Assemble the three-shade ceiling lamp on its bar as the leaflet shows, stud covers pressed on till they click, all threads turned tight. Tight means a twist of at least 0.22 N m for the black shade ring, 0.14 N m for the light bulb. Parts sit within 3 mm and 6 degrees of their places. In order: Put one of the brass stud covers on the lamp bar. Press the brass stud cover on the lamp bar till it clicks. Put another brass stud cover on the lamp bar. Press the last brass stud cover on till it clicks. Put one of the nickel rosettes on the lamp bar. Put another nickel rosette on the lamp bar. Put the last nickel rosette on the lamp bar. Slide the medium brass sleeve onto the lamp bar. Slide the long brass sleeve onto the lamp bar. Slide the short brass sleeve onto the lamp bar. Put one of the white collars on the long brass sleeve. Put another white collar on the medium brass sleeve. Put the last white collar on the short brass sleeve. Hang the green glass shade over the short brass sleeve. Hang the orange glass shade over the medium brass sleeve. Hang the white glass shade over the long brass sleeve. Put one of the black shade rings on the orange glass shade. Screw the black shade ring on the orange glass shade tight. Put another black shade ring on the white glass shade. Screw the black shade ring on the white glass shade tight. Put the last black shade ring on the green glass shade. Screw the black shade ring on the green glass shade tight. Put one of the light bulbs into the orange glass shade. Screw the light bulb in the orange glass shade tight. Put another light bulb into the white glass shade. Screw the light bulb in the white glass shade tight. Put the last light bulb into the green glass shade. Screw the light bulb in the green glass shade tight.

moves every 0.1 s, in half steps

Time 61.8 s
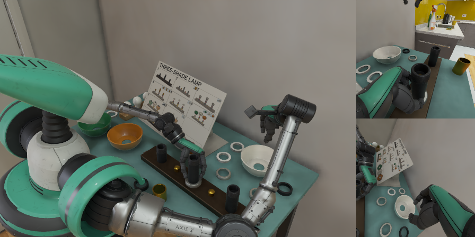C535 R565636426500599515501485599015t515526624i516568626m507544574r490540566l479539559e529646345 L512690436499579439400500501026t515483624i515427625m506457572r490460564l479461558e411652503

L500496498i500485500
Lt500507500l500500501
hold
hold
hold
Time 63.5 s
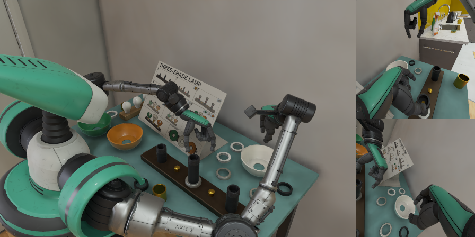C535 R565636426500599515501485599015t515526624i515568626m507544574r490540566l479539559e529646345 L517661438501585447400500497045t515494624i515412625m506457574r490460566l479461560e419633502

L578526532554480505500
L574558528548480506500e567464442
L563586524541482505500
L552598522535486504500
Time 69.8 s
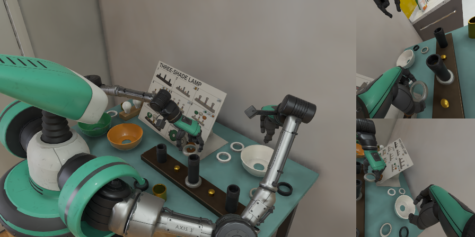C535 R565636426500599515501485599015t515526624i516568626m507544574r490540566l479539559e529646345 L507677458501600500402501519037t515489624i515419626m506456567r490458560l479460554e410639506

L399472525500538502500e410494529
L410478521500534502500e418494522
L426486518498530502500e433496513
L439494514499524504500
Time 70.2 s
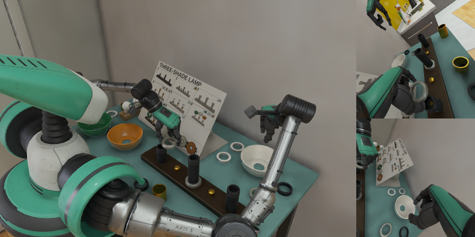C535 R565636426500599515501485599015t515526624i516568626m507544574r490540566l479539559e529646345 L488673463501600500409501542037t515489624i515419626m506456567r490458560l479460554e392638512

L457498511498518502500
L473500507500512502500
L487500504
hold
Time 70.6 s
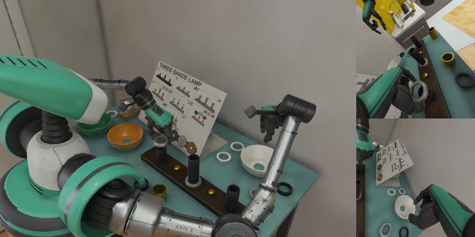C535 R565636426500599515501485599015t515526624i516568626m507544574r490540566l479539559e529646345 L482672465500600500414500550037t515489624i515419626m506456567r490458560l479460554e386639512

hold
hold
L500510498
L499522496
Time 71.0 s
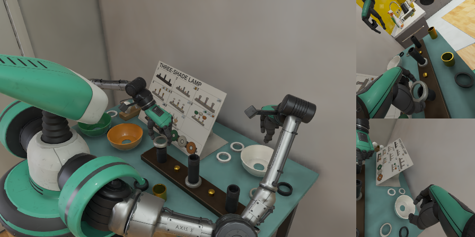C535 R565636426500599515501485599015t515526624i516568626m507544574r490540566l479539559e529646345 L482674465500600500414500550037t515489624i515419626m506456567r490458560l479460554e386639512

L499530496
L500528498
L500526500498500500500
L500522502494500503500
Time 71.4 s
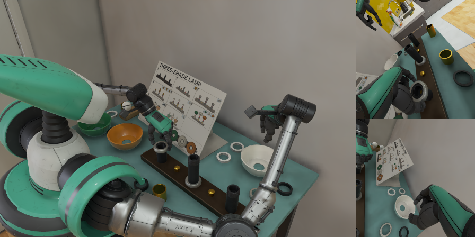C535 R565636426500599515501485599015t515526624i516568626m507544574r490540566l479539559e529646345 L482680464499600499414500550037t515489624i515419626m506456567r490458560l479460554e386641512

L503516504485500509500
L503512504476500514500
L503508506468500517500
L503508508465500520500
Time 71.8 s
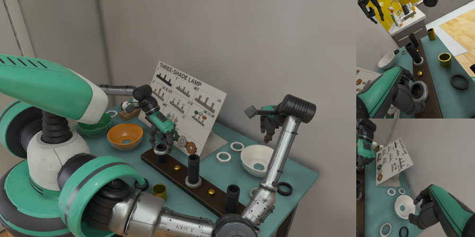C535 R565636426500599515501485599015t515526624i516568626m507544574r490540566l479539559e529646345 L482682465491598485414500550037t515489624i515419626m506456567r490458560l479460554e387645512

L503508506465500520500
L503510506465500520500
L503508506465500520500
L503512506465500520500t502495500e519520493
